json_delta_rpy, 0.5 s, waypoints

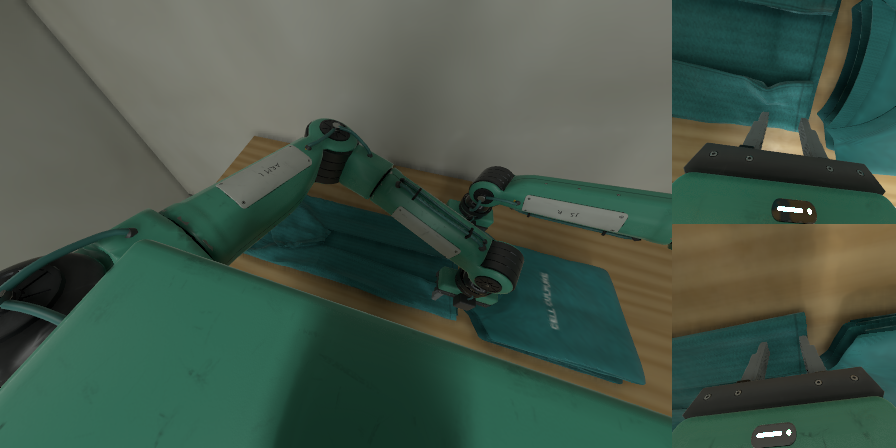R 556 -202 45, -1 1 -100, 0 -100 -1, 45. L 352 -200 48, -1 0 -100, -1 -100 0, 45. Base. Head 18 57. Camera 122 19 632, 51 17 -84, 31 -95 0

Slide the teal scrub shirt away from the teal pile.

{"right": {"position": {"x": -4.7, "y": -2.3, "z": -25.7}, "rotation": {"roll": -0.4, "pitch": -0.1, "yaw": 0.0}}, "left": {"position": {"x": 5.2, "y": -1.8, "z": -27.0}, "rotation": {"roll": -0.3, "pitch": -0.5, "yaw": 0.0}}, "base": {"forward": 0.1, "left": 0.0, "turn_left": 0.0}}
